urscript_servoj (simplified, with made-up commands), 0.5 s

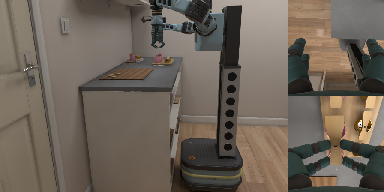R joints 71 74 -58 54 -102 98 -20, 436 -636 958, 0 0 -100, -100 4 0, 10, tips 19 -14 108, 19 13 109, -19 18 108, -19 -17 109. L joints 144 75 -117 124 -64 104 -41, 349 289 1095, 0 0 -100, 0 -100 0, 112, tips 19 66 131, 19 -66 131, -19 -66 131, -19 66 131. Torso joints 672. Base. Camera 204 1736 1171, 16 -95 -27, -99 -15 -4
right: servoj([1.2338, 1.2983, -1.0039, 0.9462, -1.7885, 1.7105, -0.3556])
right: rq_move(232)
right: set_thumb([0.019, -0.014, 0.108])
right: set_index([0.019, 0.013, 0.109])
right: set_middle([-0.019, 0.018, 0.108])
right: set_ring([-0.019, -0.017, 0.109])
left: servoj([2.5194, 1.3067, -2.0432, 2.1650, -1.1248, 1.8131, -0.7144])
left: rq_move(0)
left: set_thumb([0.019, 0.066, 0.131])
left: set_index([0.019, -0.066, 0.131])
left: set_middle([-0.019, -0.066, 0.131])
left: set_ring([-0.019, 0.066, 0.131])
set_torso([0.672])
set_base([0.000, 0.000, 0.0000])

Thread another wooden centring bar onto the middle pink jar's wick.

right: servoj([1.1543, 1.3012, -1.0179, 0.9496, -1.7480, 1.6295, -0.3192])
right: rq_move(255)
right: set_thumb([0.019, -0.012, 0.107])
right: set_index([0.019, 0.009, 0.107])
right: set_middle([-0.019, 0.014, 0.107])
right: set_ring([-0.019, -0.013, 0.107])
set_base([0.000, 0.000, -0.0003])
